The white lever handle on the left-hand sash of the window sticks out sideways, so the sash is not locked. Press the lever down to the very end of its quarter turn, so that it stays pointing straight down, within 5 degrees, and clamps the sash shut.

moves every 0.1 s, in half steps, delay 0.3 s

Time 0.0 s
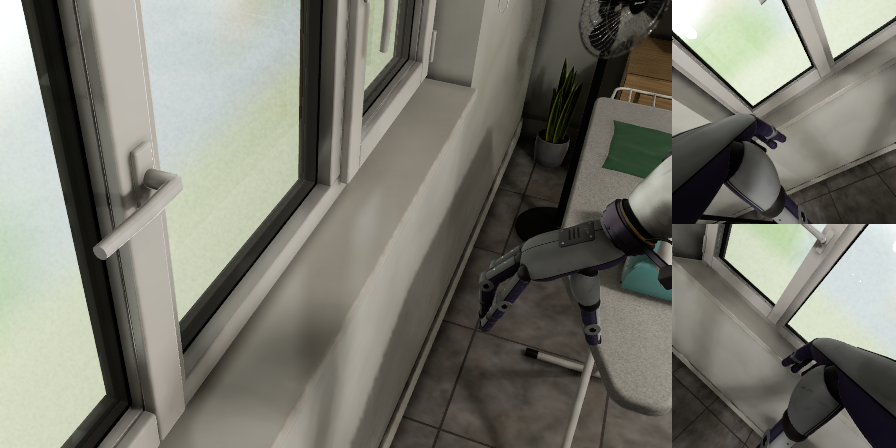C537 R567656413500600500403500523106t516488636i528615637m505616638r482616634 L543656309500600499597500476106t517512636i528385637m506384638r482384634

hold
Rt508504502i500504499m500501500
Rt541529501i502517492m500512499r500505499
Rt563562486i503527485m500527494r498516494
Rt556590463i504538472m500542482r497530486
Rt512596448i503527478m500540477r497530483
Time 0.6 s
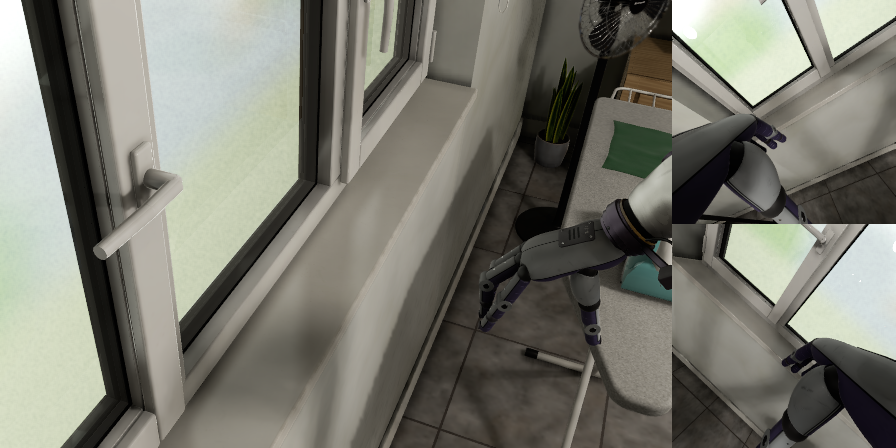C537 R567656413500600500403500523106t518488636i528615637m505616638r482616634 L543656309500600499597500476106t517512636i528385637m506384638r482384634

Rt485568460m500524484r497528479
Rt478535478i500503496m500512488r498516485
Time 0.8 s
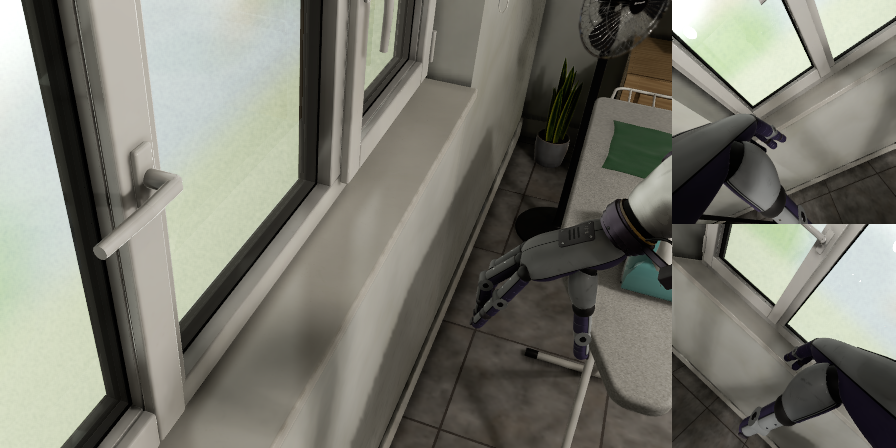C537 R567656413500600500403500523099t556513636i530630630m505628637r482622632 L543656309500600499597500476106t517512636i528385637m506384638r482384634

Rt485514492i500502497m500505494
Rt491505497i500502497r500503496
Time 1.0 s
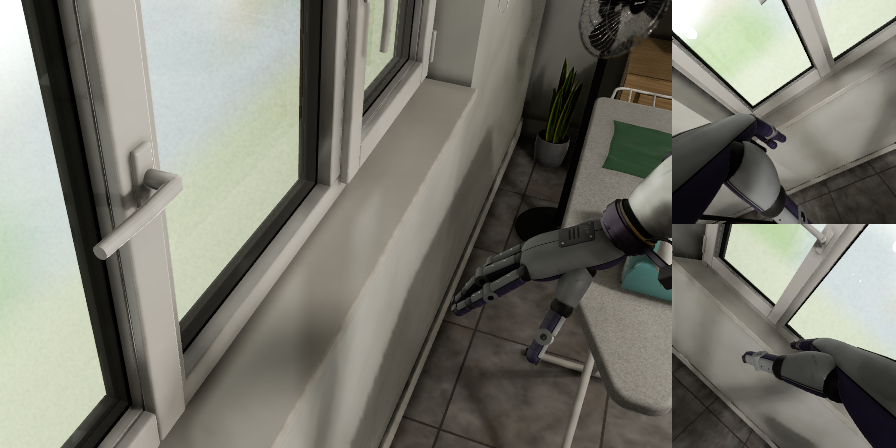C537 R567656413500600500403500523062t587576605i533653612m506657623r480644622 L543656309500600499597500476106t517512636i528385637m506384638r482384634

R487494495501500506500t495503499r500502497
R465486487505502513500
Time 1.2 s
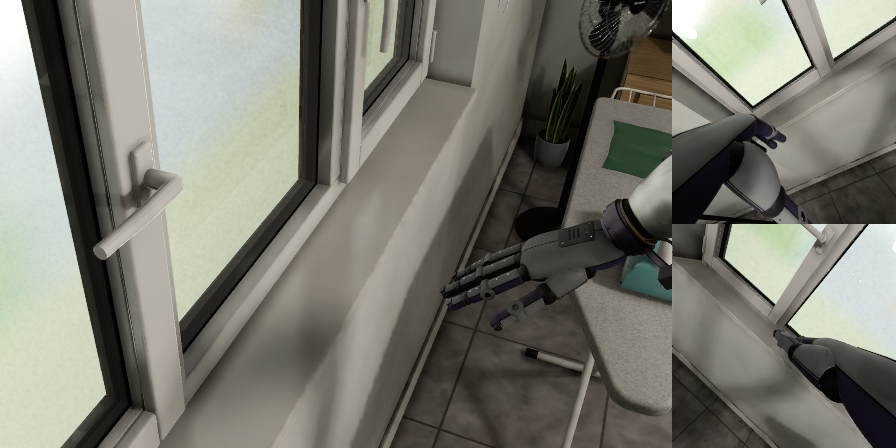C537 R567656413500600500403500523036t570609585i533656609m505667615r478657610 L543656309500600499597500476106t517512636i528385637m505384638r482384634

R442478477506502521500r500501498
R426472468507502527500t497501500
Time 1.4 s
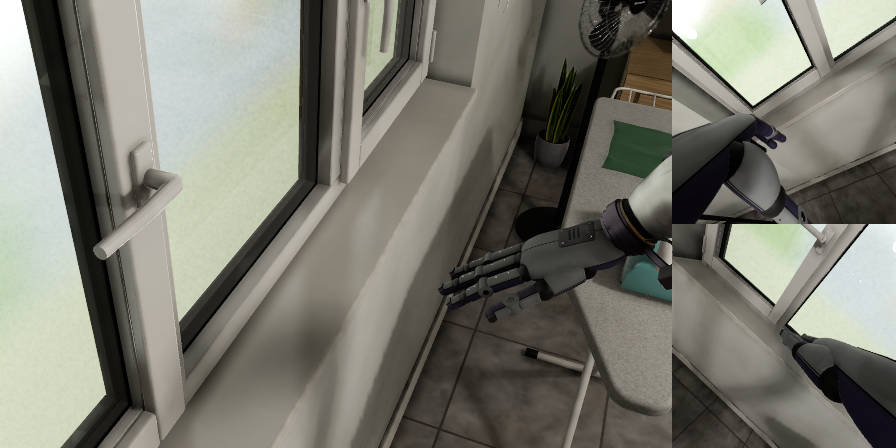C537 R567656413500600500403500523034t564613582i533658607m505670611r478660607 L543656309500600499597500476106t517512636i528385637m506384638r482384634

R417468463510504531500t499500500
R415466464511504533500t501500500
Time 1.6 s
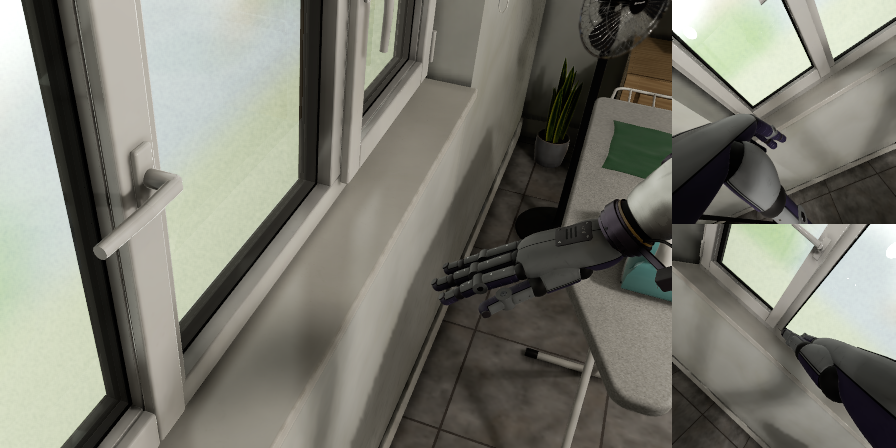C537 R563654412495600502403495523034t562614582i533658606m505670611r478661606 L543656309500600499597500476106t517512636i528385637m505384638r482384634

R416468466509502533500
R416468466509502533500
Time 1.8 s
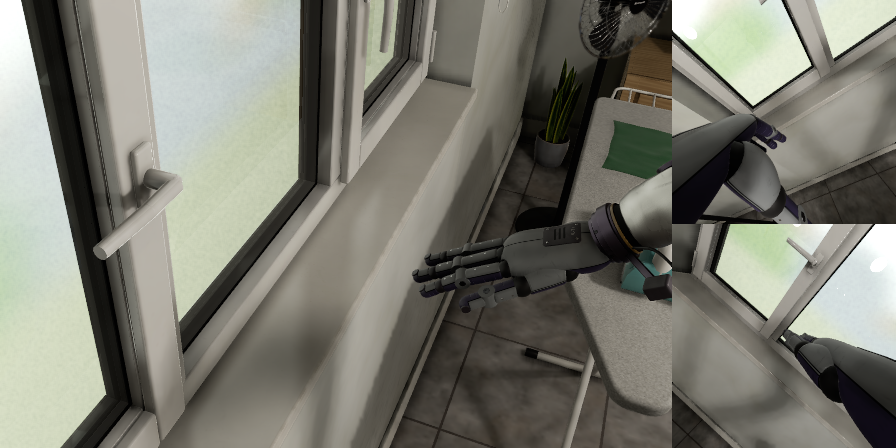C537 R555651408486599505404485524033t561614582i533658606m506670611r478662605 L543656309500600499597500476106t517512636i528385637m505384638r482384634

R414468466511504535500
R416468466511504535500
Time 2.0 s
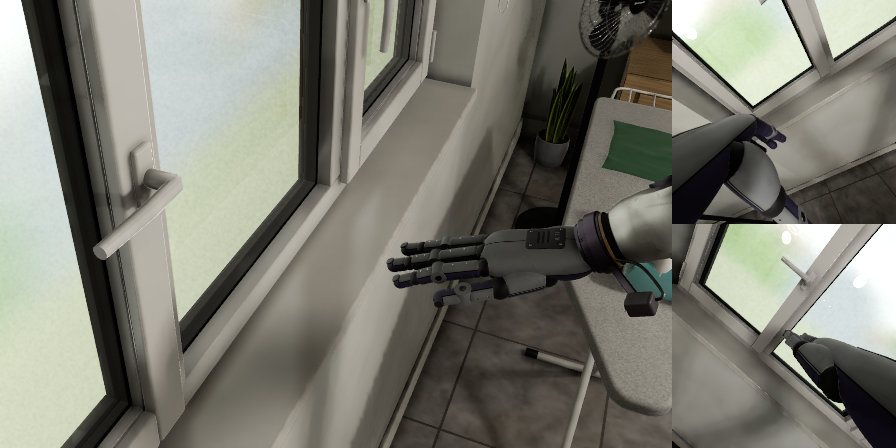C537 R545647405474596509407473525033t560615582i533658606m506670611r478662605 L543656309500600499597500476106t517512636i528385637m505384638r482384634

R415470464509502533500
R413468464509502533500
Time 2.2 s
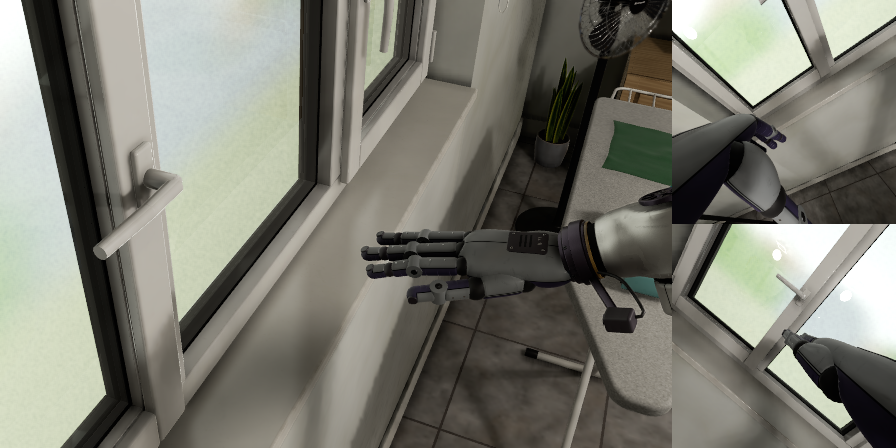C537 R535643401463592513411461524034t561614582i533658606m506670611r478662605 L543656309500600499597500476106t517512636i528385637m505384638r482384634

R414470466509504533500
R412468467509504535500
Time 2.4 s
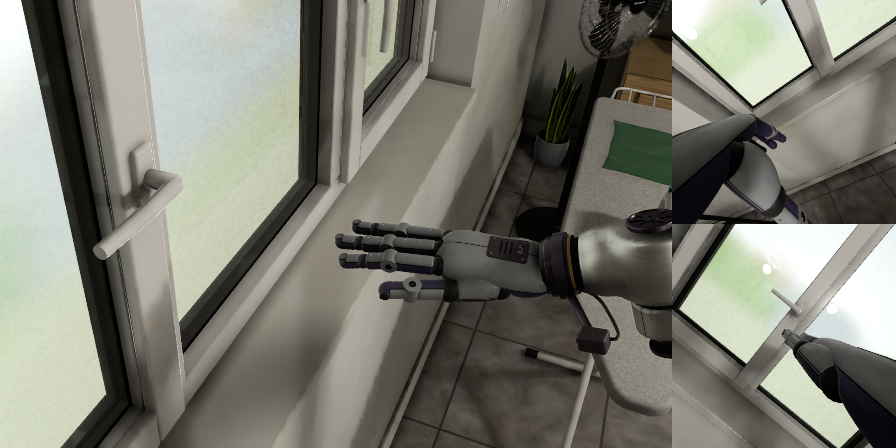C537 R526640398453586518417450524034t562614582i533658606m506670611r478662605 L543656309500600499597500477106t517512636i528385637m505384638r482384634

R411468465511502535500
R410468467511502535500
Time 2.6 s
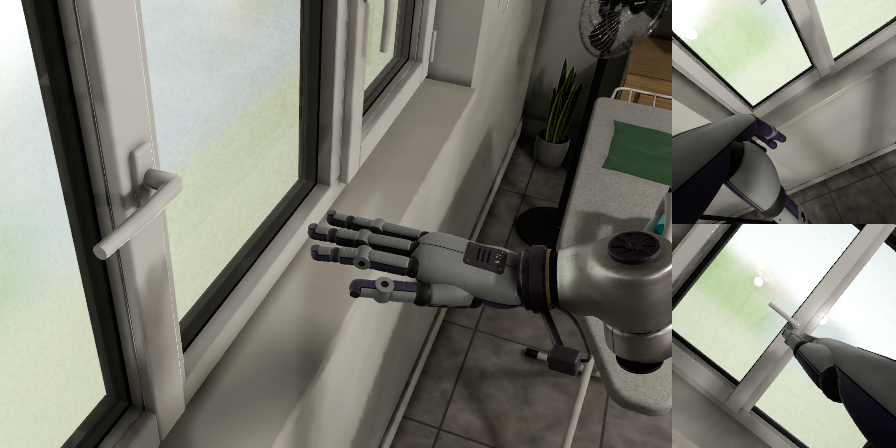C537 R516636394443580521423440522034t562614582i533658606m505670611r478662605 L543656309500600499597500477106t517512636i528385637m506384638r482384634

R410470467509504535500
R412470467509504535500
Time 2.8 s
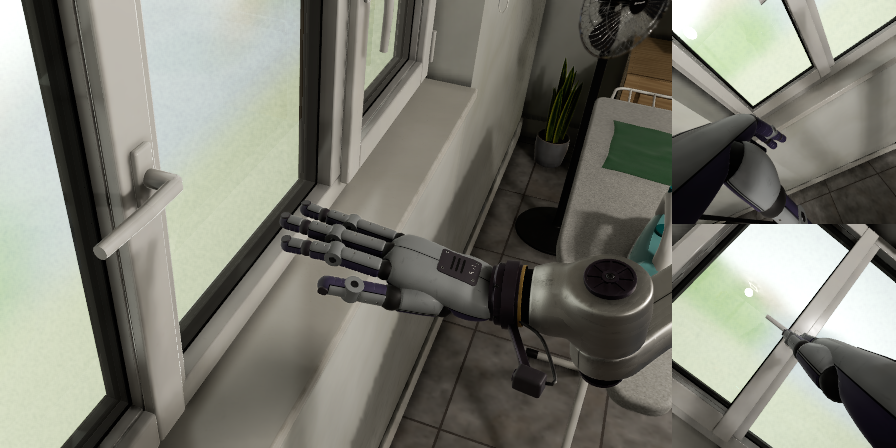C537 R506632391435572525432430521034t562614582i533658606m506670611r478662605 L543656309500600499597500477106t517512636i528385637m506384638r482384634

R416472470511504533500
R423474473510504531500
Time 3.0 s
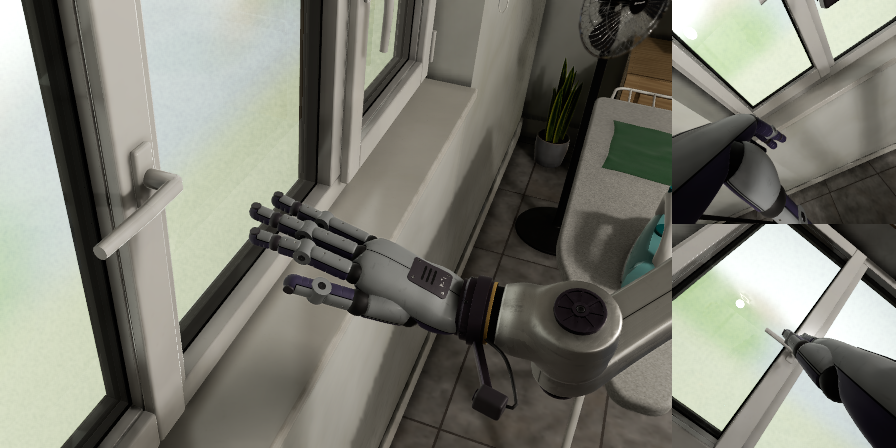C537 R496629387427562528440422519034t562614582i533658606m505670611r478662605 L543656309500600499597500477106t517512636i528385637m506384638r482384634

R438478478507502525500
R458486486504500518500
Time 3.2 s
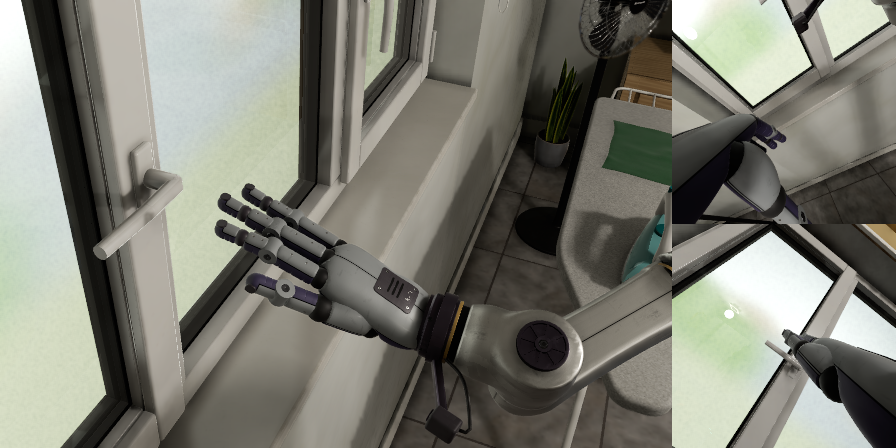C537 R486625383421552531451415517034t562614582i533658606m505670611r478662605 L543656309500600499597500477106t517512636i528385637m505384638r482384634

R476490494502500510500
hold
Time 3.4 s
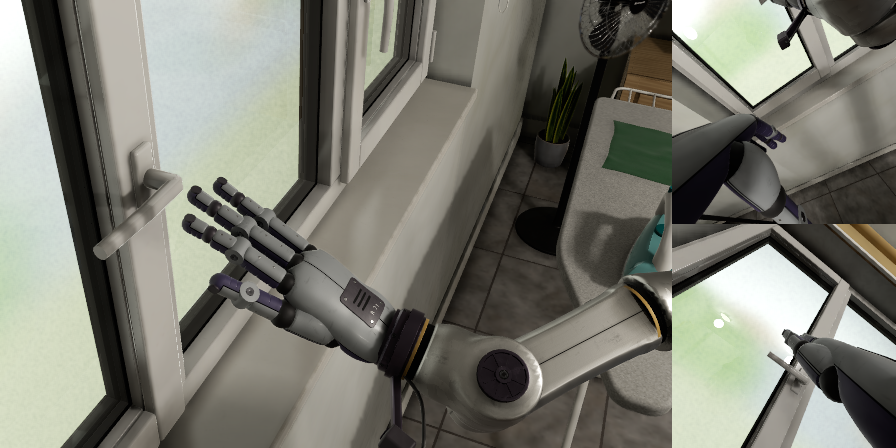C537 R477622380416542534460409514034t562614582i533658606m506670611r478662605 L543656309500600499597500477106t517512636i528385637m505384638r482384634

hold
hold
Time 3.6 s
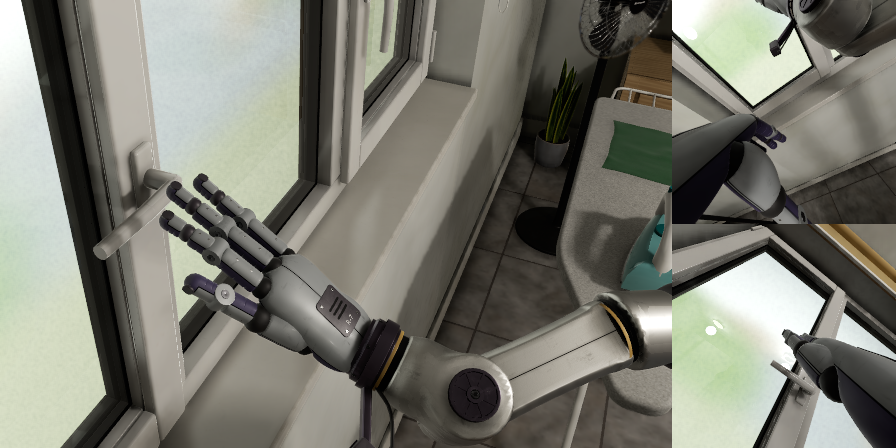C537 R473620379414536535466407513034t562614582i533658606m506670611r478662605 L543656309500600499597500476106t517512636i528385637m505384638r482384634

R496502503
R480510512502502500500
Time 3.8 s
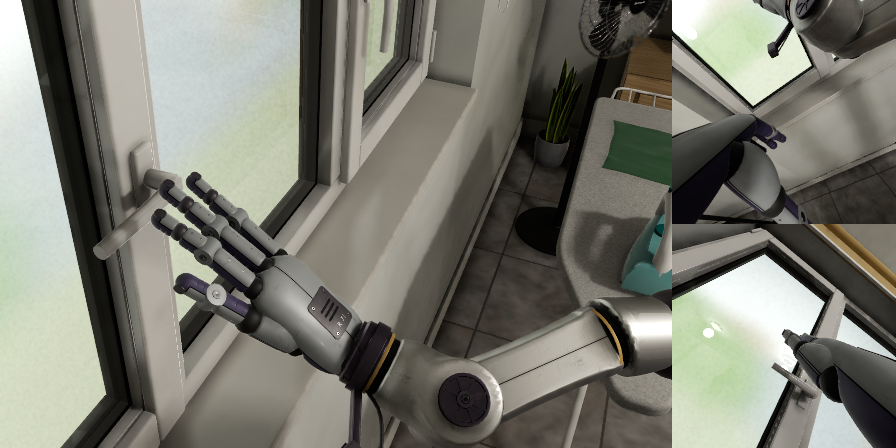C537 R471619378413535535467406512034t562614582i533658606m505670611r478662605 L543656309500600499597500476106t517512636i528385637m505384638r482384634

R461522520504504499500
R446532527504504499500
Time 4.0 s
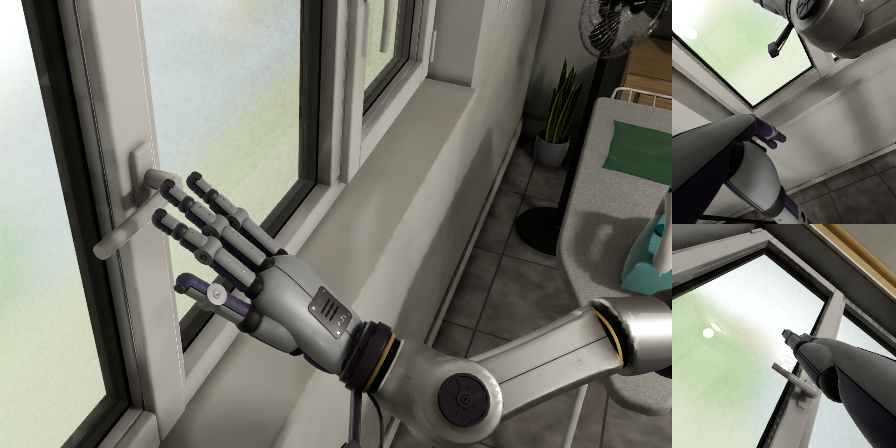C537 R471619379413535535468406512034t562614582i533658606m505670611r478662605 L543656309500600499597500476106t517512636i528385637m505384638r482384634

R441534532504502499500
R451532530506500499500
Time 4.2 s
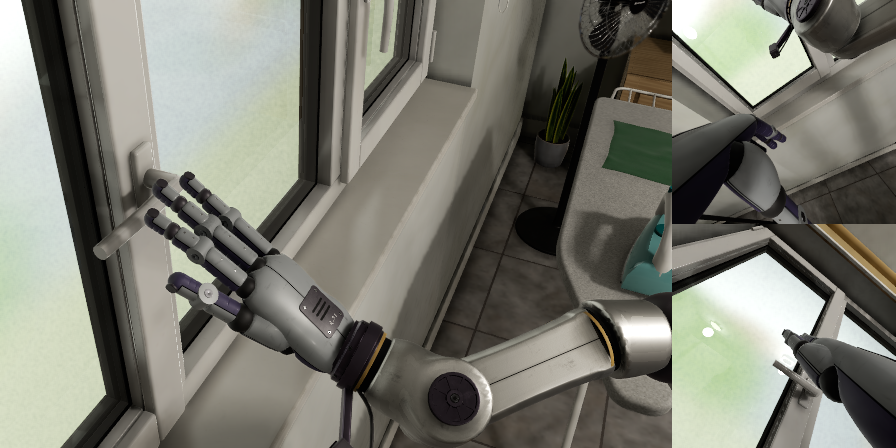C537 R468621380414535537467406512034t562614582i533658606m506670611r478662605 L543656309500600499597500477106t517512636i528385637m505384638r482384634

R468524523508500498500
R482522520513500493500
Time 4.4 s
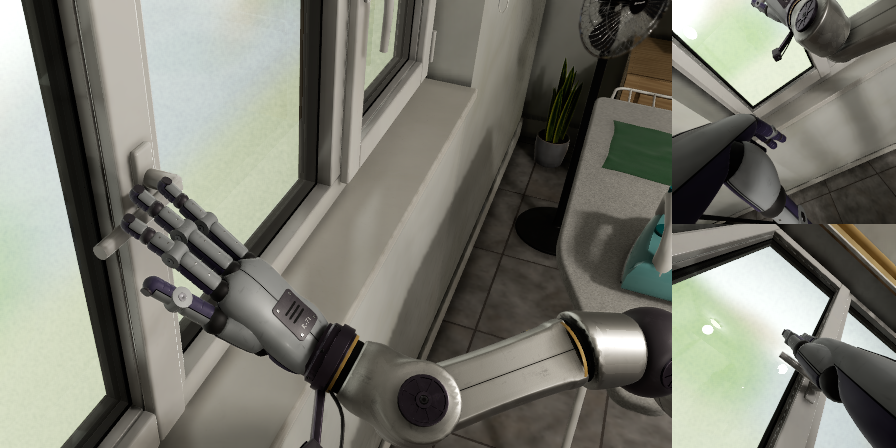C537 R462625384414535538467406511034t562614582i533658606m505670611r478662605 L543656309500600499597500477106t517512636i528385637m506384638r482384634

R494526524520500488500m500498503
R500534529527500480500i500498503m500498503
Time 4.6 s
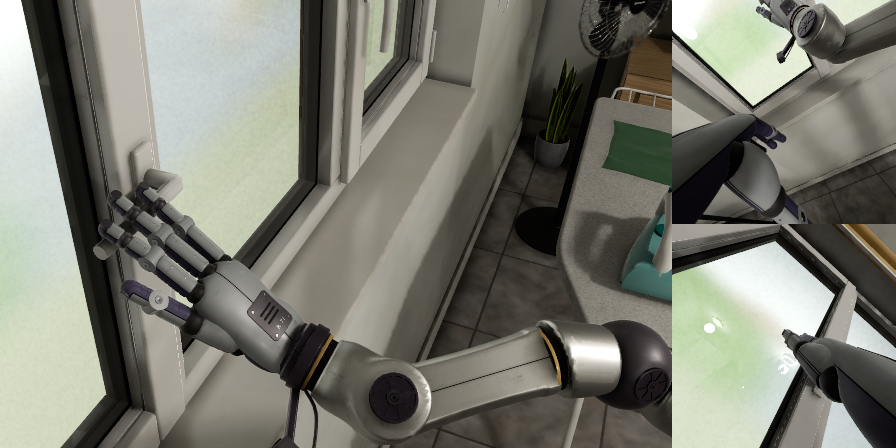C537 R458628387415534539466406508034t562614582i533658605m505670611r478662605 L543656309500600499597500476106t517512636i528385637m506384638r482384634

R501540535529502474500i500497504m500497503
R502544538531502471500m500497503
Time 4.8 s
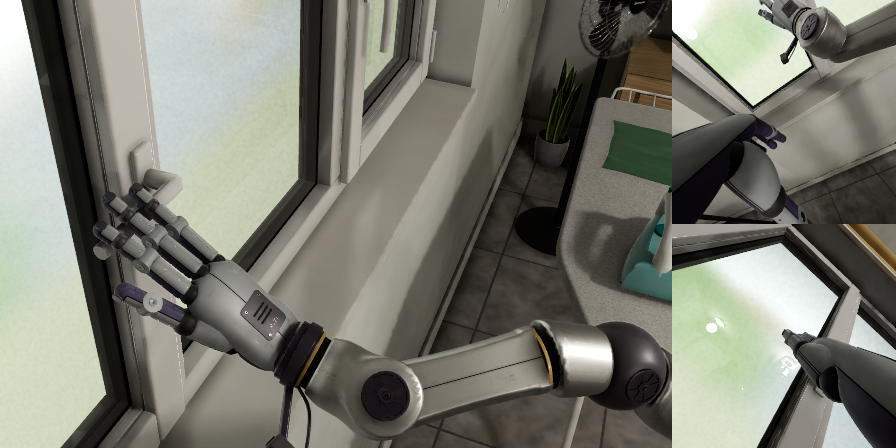C537 R457629389415533541465406503036t562614582i534662601m506672609r478662604 L543656309500600499597500476106t517512636i528385637m505384638r482384634

R500544541531504471500i499494508m500496504
R503542544533504469500i499493510m500495506r500499501
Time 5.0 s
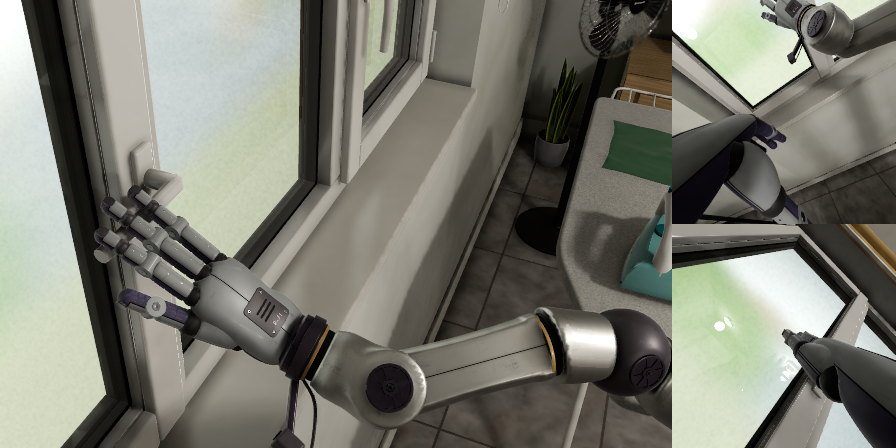C537 R458630392417533545460409493038t562614582i534664598m506673607r478662604 L543656309500600499597500476106t517512636i528385637m506384638r482384634

R507538546533506469500i499491512m500494507
R509536547531508469500i499490514m500496505
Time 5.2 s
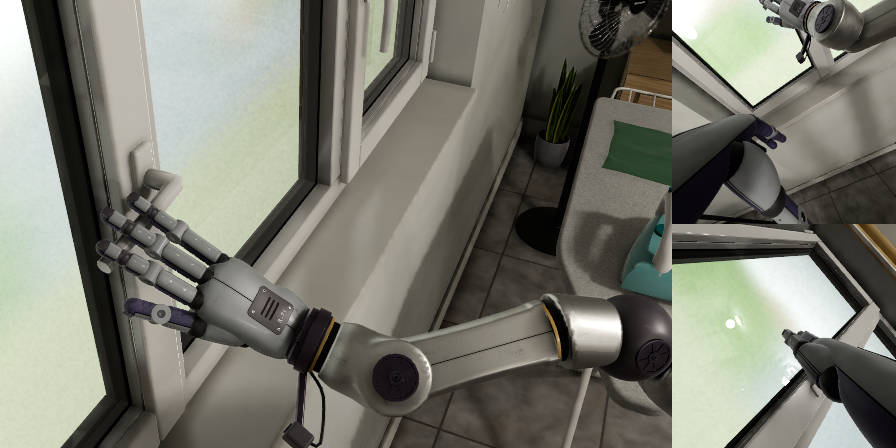C537 R460632395420532550454413482039t562614582i534665596m506674606r477663603 L543656309500600499597500476106t517512636i528385637m506384638r482384634

R510532551532510467500i499489515r500496504
R511528553533512469500i498488516m500494507r501495505
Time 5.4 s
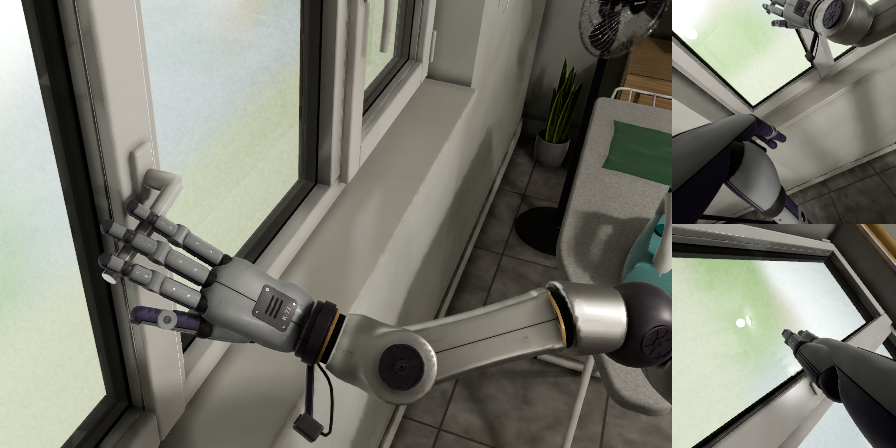C537 R461634399422531554448419471039t562614582i534666595m505673606r477663602 L543656309500600499597500476106t517512636i528385637m506384638r482384634

R511524553531512469500i498487517m500493508
R513520555531514471500i498487517m500493509
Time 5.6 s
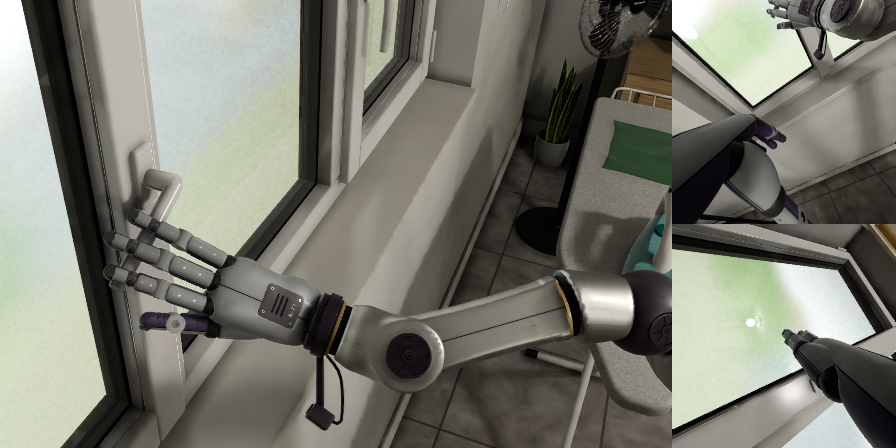C537 R464635403425530559442428463039t562614582i534666595m506673606r477663603 L543656309500600499597500476106t517512636i528385637m506384638r482384634

R514516558533516471500i498486517r501495505
R514512558533518473500i498485518m500496505
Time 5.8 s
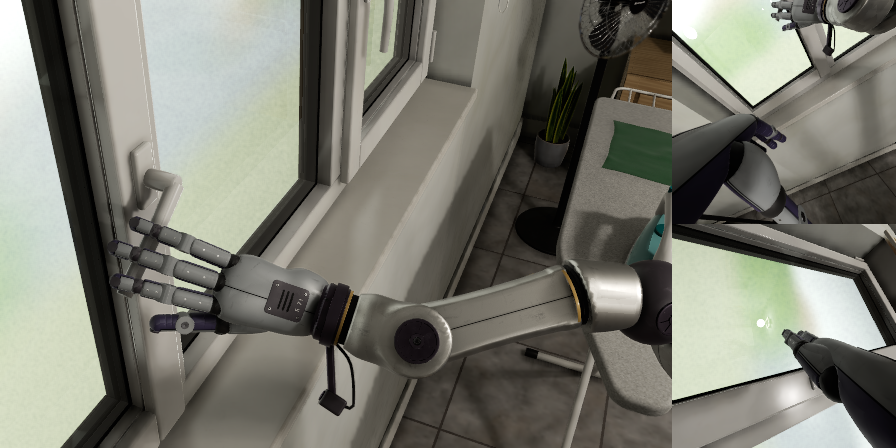C537 R466636406428527564437437455038t562614582i534665596m506672608r478661605 L543656309500600499597500476106t517512636i528385637m506384638r482384634

R514506558534520475500i498484518m500494507
R514502560532520477500i498483518r500498503
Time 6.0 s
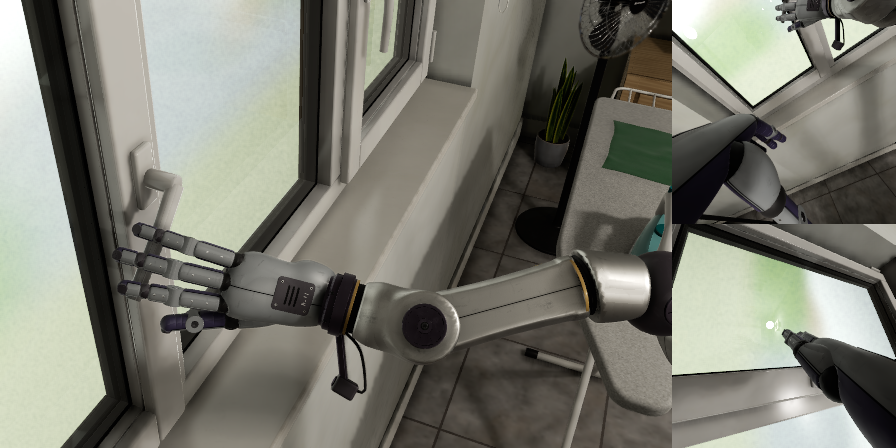C537 R468635410431524568432448448037t562614582i534664599m505671609r478660605 L543656309500600499597500476106t517512636i528385637m505384638r482384634

R512496561532520477500i498482519
R514492558535522479500r500499502
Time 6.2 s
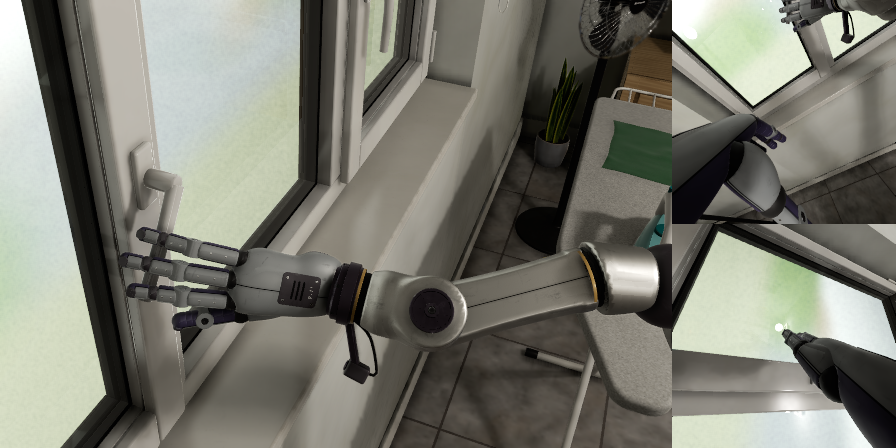C537 R471635414433519572427461444036t562614582i534662601m505670610r478658607 L543656309500600499597500476106t517512636i528385637m505384638r482384634

R514488558535524483500i498483517r500497504
R511486555532524486500
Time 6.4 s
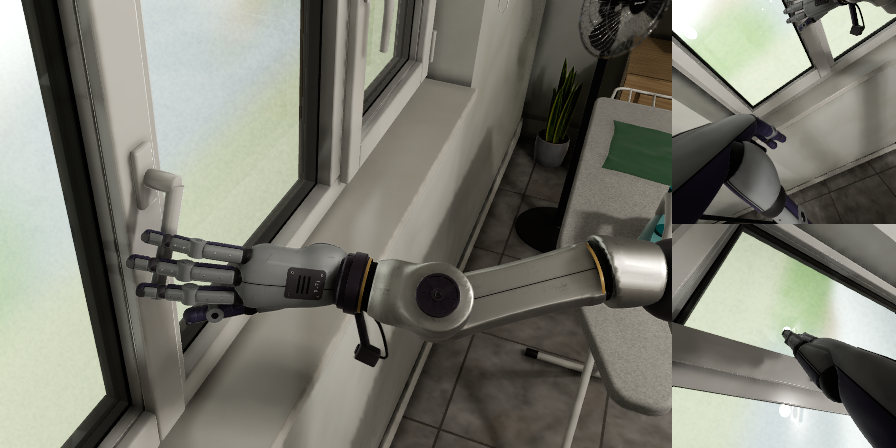C537 R473633417436515575424473441034t562614582i534660603m505669612r478658607 L543656309500600499597500476106t517512636i528385637m505384638r482384634

R508484551528524486500i498484516m500498502r500498503
R505486546521522492500r500499501
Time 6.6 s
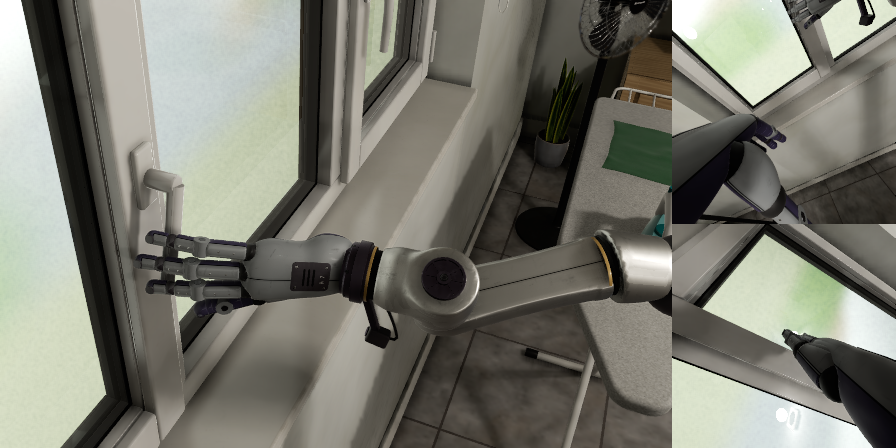C537 R475631421438508578422486439033t562614582i533659605m505668613r478658608 L543656309500600499597500476106t517512636i528385637m505384638r482384634

R504490540515520495500m500499501r500501500
R501494536508520498500
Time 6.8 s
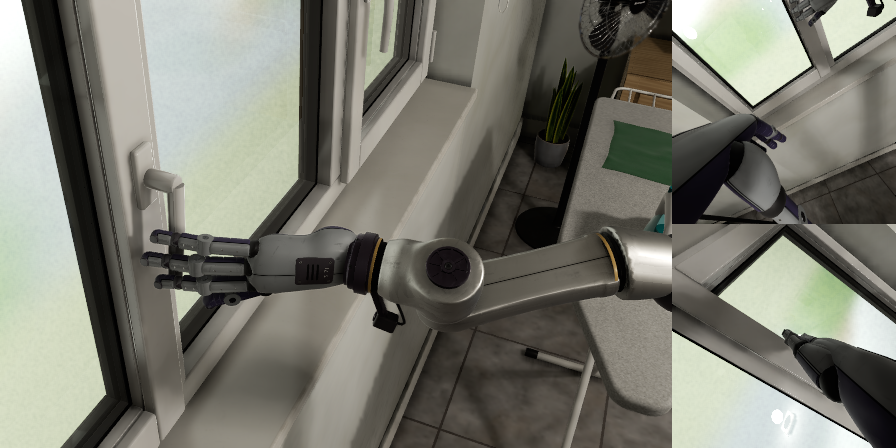C537 R477629423440502580420497440032t562614582i533658606m506667614r478658608 L543656309500600499597500476106t517512636i528385637m505384638r482384634

Ri498485514r500501500
R496500529i498485514m500500501r500498502
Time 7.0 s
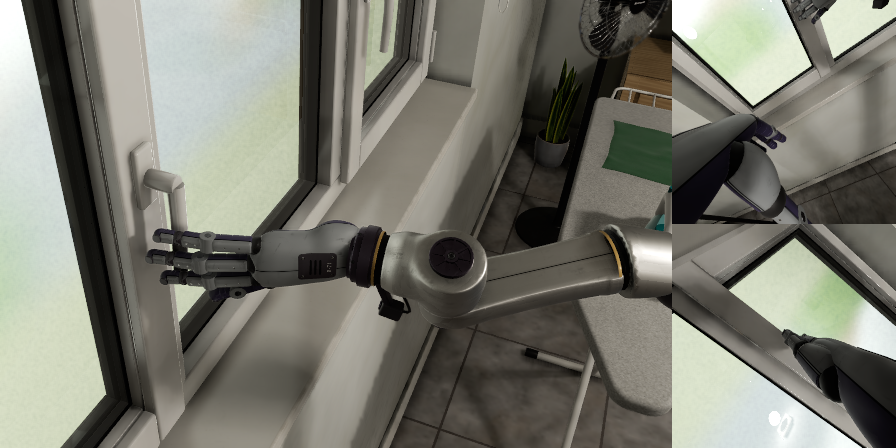C537 R478628425441499580420503441032t562614582i533658606m505667614r478659608 L543656309500600499597500476106t517512636i528385637m505384638r482384634

Rm500501500r500497503
Rm500501499r500498502
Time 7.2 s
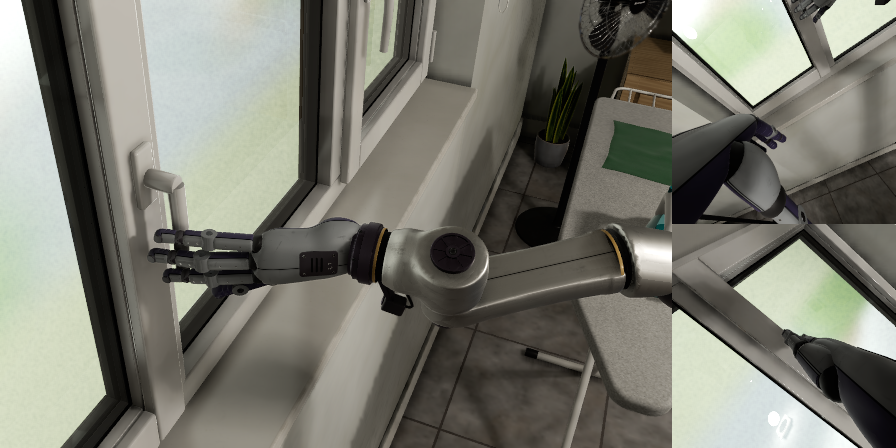C537 R478627425441498581419505441032t562614582i533658606m506667614r478660607 L543656309500600499597500476106t517512636i528385637m506384638r482384634

R492504522497518505500i498486514m500498502r500501499
R491510514491516506500m500497503
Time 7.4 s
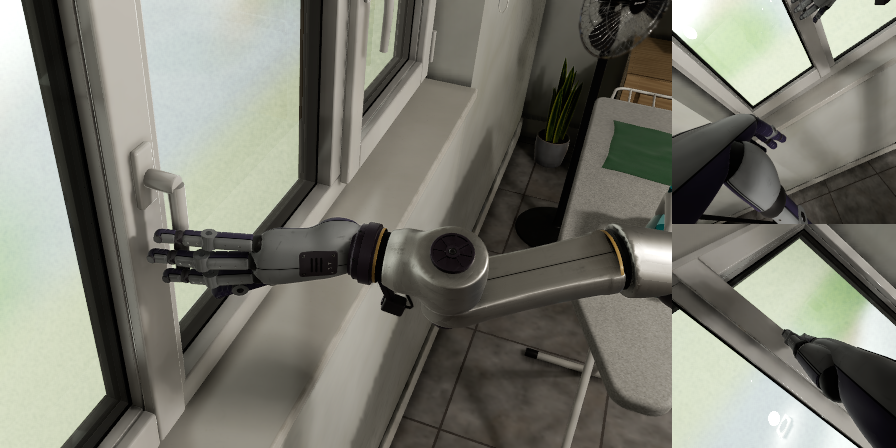C537 R478627425441498581419505441033t562614582i533658606m506669613r478660607 L543656309500600499597500476106t517512636i528385637m506384638r482384634

R490512502489514506500m500498502r500501499
R494510491489514506500i499489511m500502497
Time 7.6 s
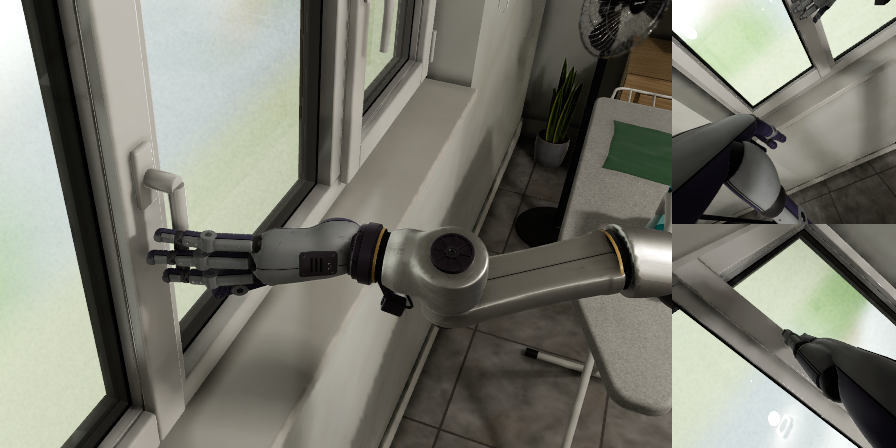C537 R478627425441498581419505441033t562614582i533658606m505670612r478659607 L543656309500600499597500476106t517512636i528385637m506384638r482384634

R513506483493514505500i499490510
R540504478i499493506
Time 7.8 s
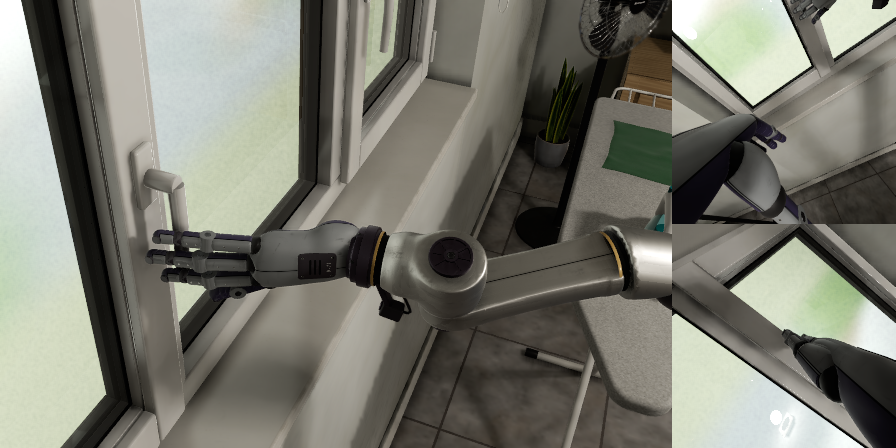C537 R478628424441501581419501441030t562614582i533655610m506667614r478660606 L543656309500600499597500476106t517512636i528385637m506384638r482384634

R565500471498508502500i499496504
R579498468i500499500
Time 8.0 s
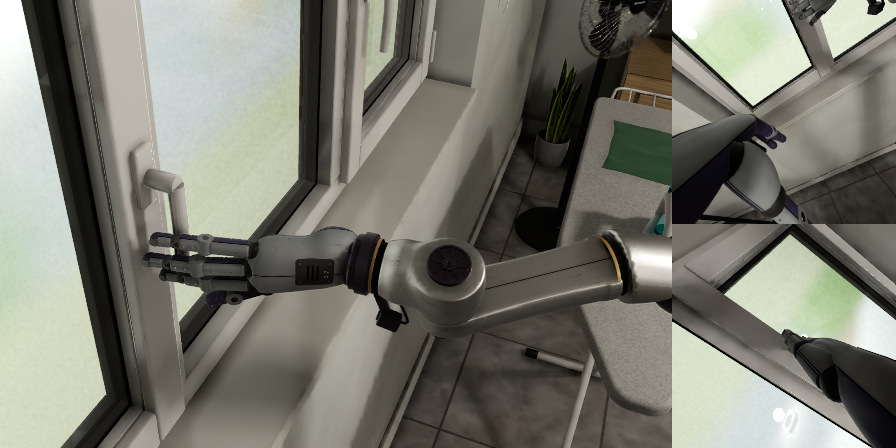C537 R478629422443503582418498443028t562614582i532649616m506668613r478661606 L543656309500600499597500476106t517512636i528385637m505384638r482384634

R574500471i501507493
R556502476i501510490
